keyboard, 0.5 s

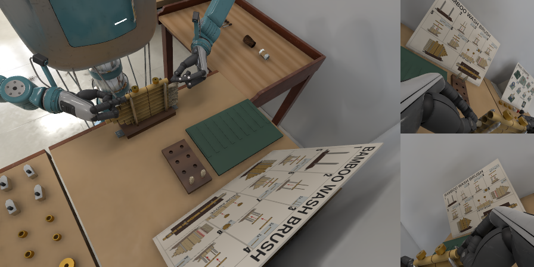R -163 452 384, 83 24 51, 54 -10 -83, 0, tips 21 44 80, 17 48 124, 6 43 75. L -30 470 487, -79 17 -59, -61 -18 77, 0, tips 10 -40 123, 18 -44 122, 6 -43 71. Base. Camera 586, 7 84 54, 100 -9 0

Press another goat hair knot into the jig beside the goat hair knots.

L> z12 thumb -3 36 10 index -5 -34 11 middle 0 0 3
